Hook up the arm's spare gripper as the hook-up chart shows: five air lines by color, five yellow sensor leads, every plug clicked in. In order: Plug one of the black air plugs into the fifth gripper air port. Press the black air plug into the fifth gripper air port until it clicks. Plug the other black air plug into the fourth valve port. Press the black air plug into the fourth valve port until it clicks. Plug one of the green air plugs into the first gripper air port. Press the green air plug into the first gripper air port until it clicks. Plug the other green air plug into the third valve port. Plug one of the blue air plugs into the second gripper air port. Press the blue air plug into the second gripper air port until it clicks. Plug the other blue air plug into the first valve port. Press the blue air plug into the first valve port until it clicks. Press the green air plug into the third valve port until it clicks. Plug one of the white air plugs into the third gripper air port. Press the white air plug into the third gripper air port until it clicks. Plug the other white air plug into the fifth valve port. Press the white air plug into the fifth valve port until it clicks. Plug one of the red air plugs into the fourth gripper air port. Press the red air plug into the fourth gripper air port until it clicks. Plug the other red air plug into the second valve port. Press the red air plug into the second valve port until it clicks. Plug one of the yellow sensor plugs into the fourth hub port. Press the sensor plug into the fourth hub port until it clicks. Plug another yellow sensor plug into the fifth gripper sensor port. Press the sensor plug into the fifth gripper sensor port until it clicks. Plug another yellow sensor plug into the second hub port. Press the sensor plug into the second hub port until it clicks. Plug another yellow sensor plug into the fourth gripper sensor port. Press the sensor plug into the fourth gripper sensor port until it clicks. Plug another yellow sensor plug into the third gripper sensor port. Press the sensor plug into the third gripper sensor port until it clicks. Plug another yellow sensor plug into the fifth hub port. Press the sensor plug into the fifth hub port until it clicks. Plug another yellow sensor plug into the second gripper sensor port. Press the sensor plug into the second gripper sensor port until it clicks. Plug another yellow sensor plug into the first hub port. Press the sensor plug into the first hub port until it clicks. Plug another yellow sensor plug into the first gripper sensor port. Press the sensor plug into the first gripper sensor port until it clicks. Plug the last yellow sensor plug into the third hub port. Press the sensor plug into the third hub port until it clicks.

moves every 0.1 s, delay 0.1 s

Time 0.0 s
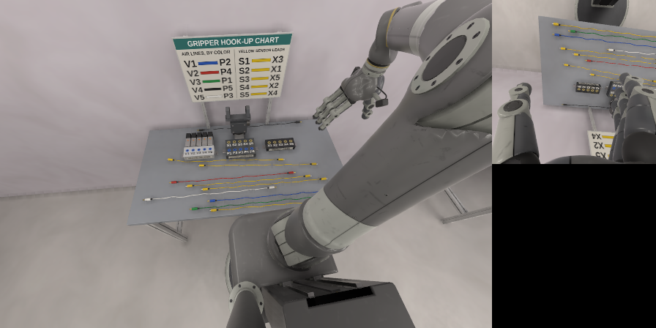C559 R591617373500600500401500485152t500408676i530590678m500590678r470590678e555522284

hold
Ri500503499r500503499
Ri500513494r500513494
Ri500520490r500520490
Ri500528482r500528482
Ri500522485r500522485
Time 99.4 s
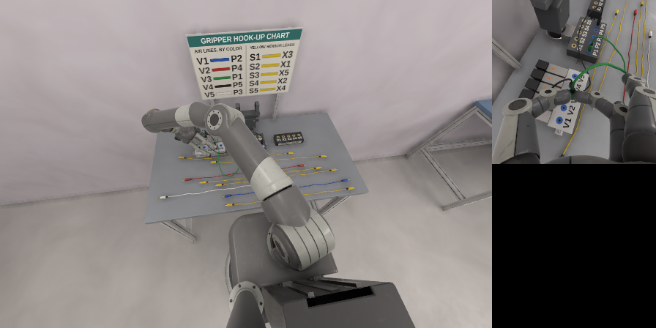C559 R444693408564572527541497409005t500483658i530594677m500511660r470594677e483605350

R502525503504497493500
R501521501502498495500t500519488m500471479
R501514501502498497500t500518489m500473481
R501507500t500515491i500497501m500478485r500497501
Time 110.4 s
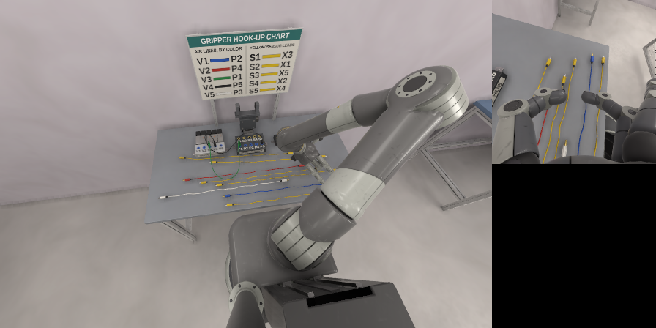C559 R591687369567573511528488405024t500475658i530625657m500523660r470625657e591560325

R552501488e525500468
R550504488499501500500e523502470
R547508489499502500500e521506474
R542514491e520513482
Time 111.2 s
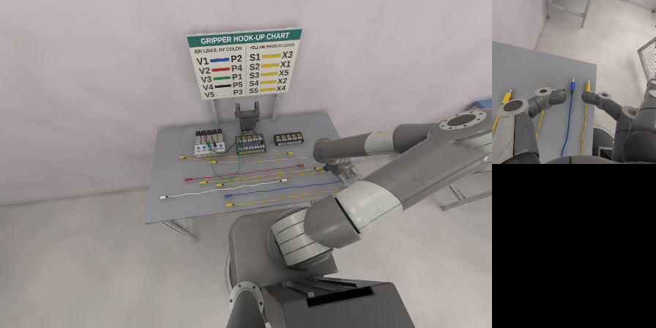C559 R630700360569572507524486404024t500475658i530625657m500523660r470625657e612569306

R517531496e513528501
R512524497e509521501
R508516498e506514500
R504508498e503508500
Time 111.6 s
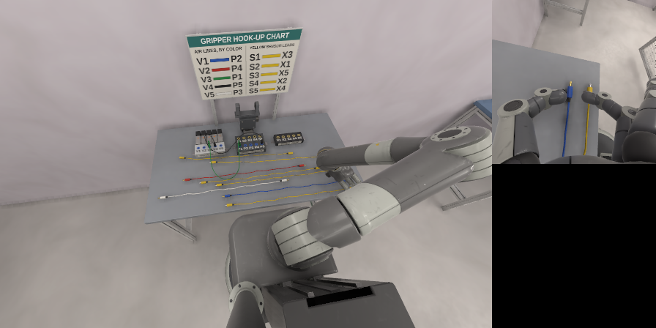C559 R637712359569572506524486404024t500475658i530625657m500523660r470625657e617580306

Re501503500
R500500500500501500500
hold
hold
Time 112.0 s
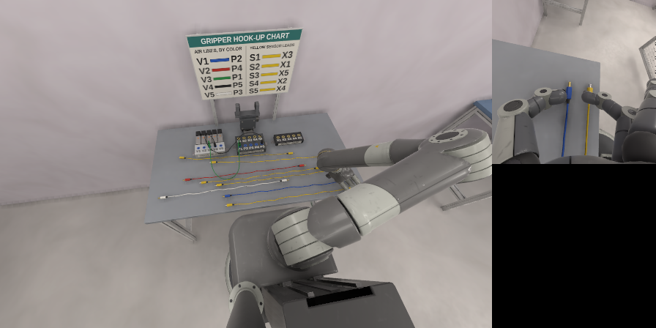C559 R638714359569572506523486404024t500475658i530625657m500523660r470625657e618582306

R500502501
R499506501
R499511501500501500500
R500515501
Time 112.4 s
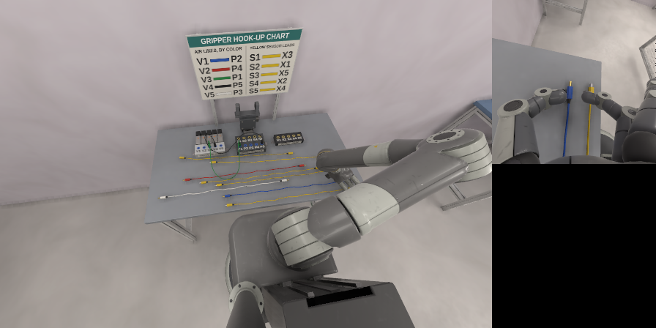C559 R638716359569572505522486404024t500475658i530625657m500523660r470625657e618583307

R500516501500501500500e503517505
R500516501e504517503
R500513501
R500509501
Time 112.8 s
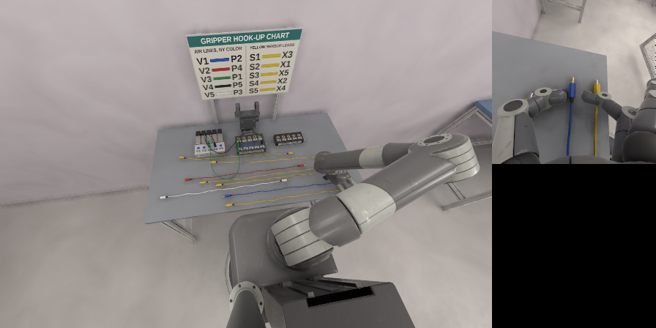C559 R638723359569572504521486403024t500475658i530625657m500523660r470625657e619590309

R500505500
R500504499
R500502499500501500500
hold
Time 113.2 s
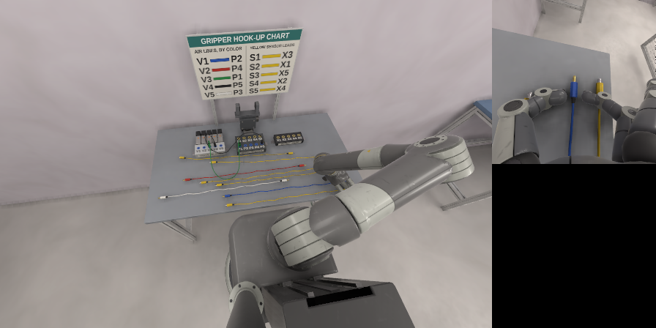C559 R638725360569572505521486403024t500476657i530625657m500523660r470625657e620592311

hold
R500502499t500503501m500496500
Rm500495500
Rt500503500m500495500
Rt500503500m500495500
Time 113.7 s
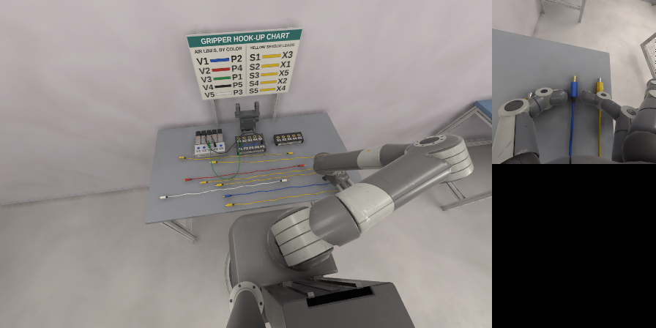C559 R638725360569572504520486403019t500477658i530625657m500520660r470625657e620592311

Rt500503500m500495500
Rm500495500
Rt500503501m500495500
Rt500503501m500495500
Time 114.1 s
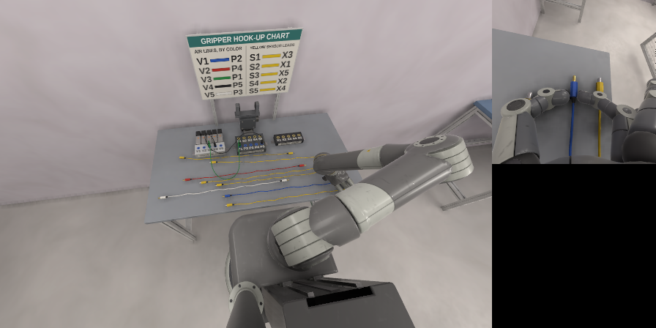C559 R638725360569572504520486403012t500480657i530625657m500515660r470625657e620592311

Rt500504501m500495500
Rt500501499i500499501m500495497r500499501
Ri500496503r500497502
Rt500503498i500494505m500493496r500496503
